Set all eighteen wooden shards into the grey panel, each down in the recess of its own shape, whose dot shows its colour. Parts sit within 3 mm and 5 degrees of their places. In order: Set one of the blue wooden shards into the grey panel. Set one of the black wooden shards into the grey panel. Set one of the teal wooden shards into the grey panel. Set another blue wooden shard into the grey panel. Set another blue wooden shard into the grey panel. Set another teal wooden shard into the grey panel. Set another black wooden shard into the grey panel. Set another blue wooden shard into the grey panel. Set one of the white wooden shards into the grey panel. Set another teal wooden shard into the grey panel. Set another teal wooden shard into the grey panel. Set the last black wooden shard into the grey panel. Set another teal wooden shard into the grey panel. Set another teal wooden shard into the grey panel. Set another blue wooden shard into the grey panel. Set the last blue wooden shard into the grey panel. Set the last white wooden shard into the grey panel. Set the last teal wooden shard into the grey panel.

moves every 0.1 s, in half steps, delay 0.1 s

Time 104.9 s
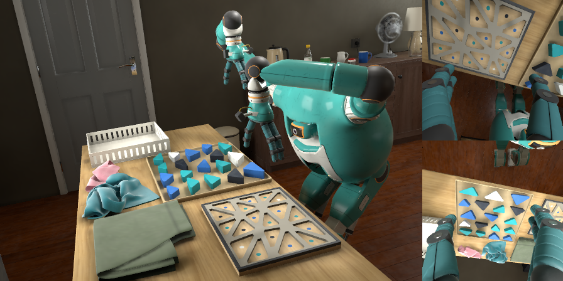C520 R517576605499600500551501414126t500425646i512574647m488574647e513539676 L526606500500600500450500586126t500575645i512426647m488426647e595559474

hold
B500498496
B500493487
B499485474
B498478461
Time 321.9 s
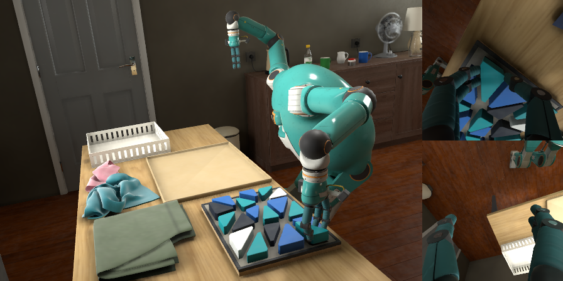C520 R526576740500600500502500400126t500425646i512574647m488574647e584554769 L551646450500600500436500423037t500527645i512473646m488473646e599579506

L500508500
L500506500
L500504500
hold
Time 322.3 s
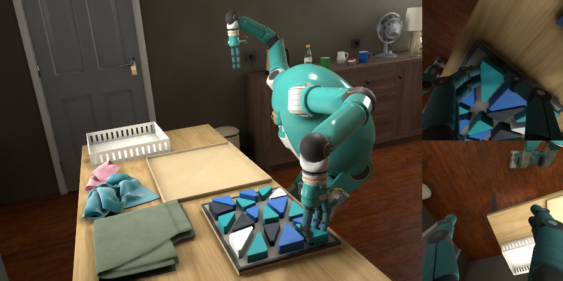C520 R526576740500600500502500400126t500425646i512574647m488574647e584554769 L551647449500600500436500423037t500527645i512473646m488473646e599579506

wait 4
Lt500496499i500504499m500504499
L500498500t500501500i500501500m500501500
Lt500502500i500498500m500498500
L500496500
L500488500i500498500m500498500
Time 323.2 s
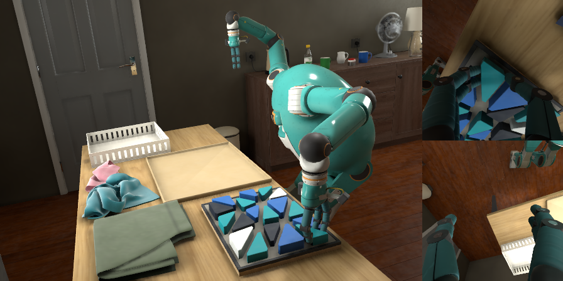C520 R526576740500600500502500400126t500425646i512574647m488574647e584554769 L551647449500600500436500423040t500530645i512472647m488472646e599579506

L500476502
L499456504t500501500e504496501
L496436509e505490503
L488426528e510484506
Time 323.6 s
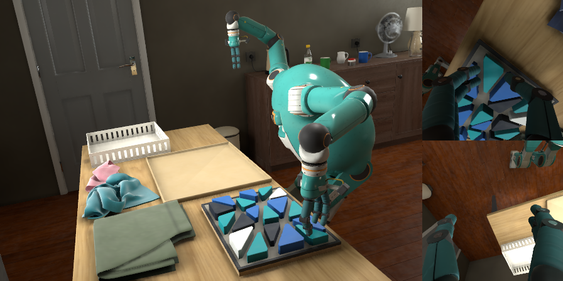C520 R526576740500600500502500400126t500425646i512574647m488574647e584554769 L550637451500600500436500423042t500530645i512471647m488471646e600578507

L477426549m500499500e514482509
L464424574e516484508
L454424593e514486509
L452430600e505488505
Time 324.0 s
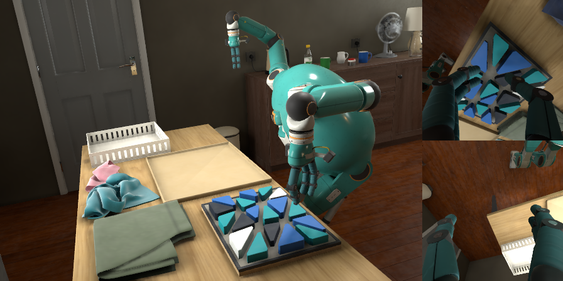C520 R526576741500600500502500400126t500425646i512574647m488574647e584554769 L543620466500600499436499423043t500530645i512471647m488470646e604574509

L452438602e496490501
L457462588e489492498
L466484572e489496498
L478498546
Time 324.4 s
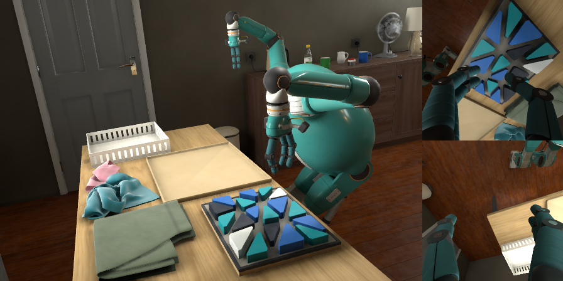C520 R526576741500600500502500400126t500425646i512574647m488574647e584554769 L535611483500600499436499423043t500530645i512471647m488470646e603572509

L487504524
L494504508502500501500
hold
hold
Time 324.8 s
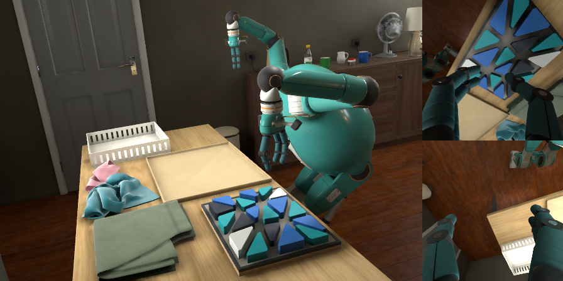C520 R526576740500600500502500400126t500425646i512574647m488574647e584554769 L532612488500600500436500423043t500530645i512471647m488470646e602572509

hold
hold
hold
hold
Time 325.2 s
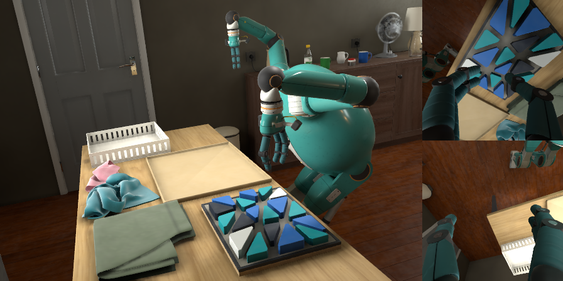C520 R526576740500600500502500400126t500425646i512574647m488574647e584554769 L533612488500600500436500423043t500530645i512471647m488470646e602572509

hold
hold
hold
hold
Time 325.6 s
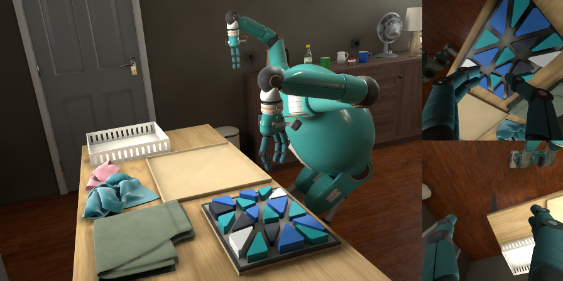C520 R526576740500600500502500400126t500425646i512574647m488574647e584554769 L533612488500600500436500423043t500530645i512471647m488470646e602572509

done
